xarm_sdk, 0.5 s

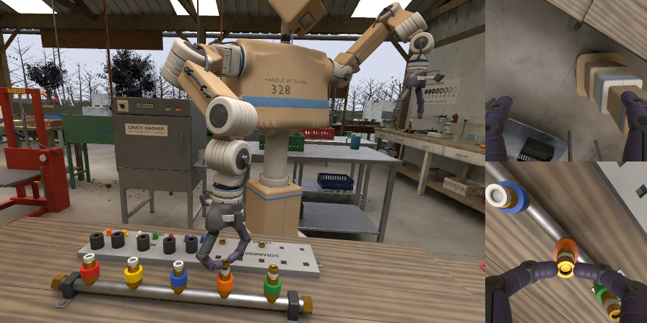R 435 -403 945, 0 0 -100, -25 97 0, 15, tips 0 -16 129, 0 15 130. L 303 360 1261, 0 0 -100, 0 -100 0, 126, tips 0 75 146, 0 -74 147. Base. Camera 848 -580 1275, -87 44 -23, 44 90 4
right.set_servo_cartesian([434.7, -403.3, 944.7, -179.8, -0.1, -165.6])
right.set_gripper_position(100)
right.move_thumb(0.0, -16.3, 129.3)
right.move_index(0.0, 15.1, 129.6)
left.set_servo_cartesian([303.4, 359.8, 1260.6, 180.0, 0.1, 0.0])
left.set_gripper_position(850)
left.move_thumb(0.0, 74.6, 146.0)
left.move_index(0.0, -74.1, 146.5)
base.move(0.0, 0.0, 0.0)

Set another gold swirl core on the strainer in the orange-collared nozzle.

right.set_servo_cartesian([435.0, -403.3, 940.2, -179.8, 0.0, -165.6])
right.set_gripper_position(113)
right.move_thumb(0.0, -18.4, 129.3)
right.move_index(0.0, 17.1, 129.7)
left.set_servo_cartesian([303.3, 359.8, 1260.6, 179.9, 0.1, 0.0])
base.move(0.0, 0.2, 0.0)
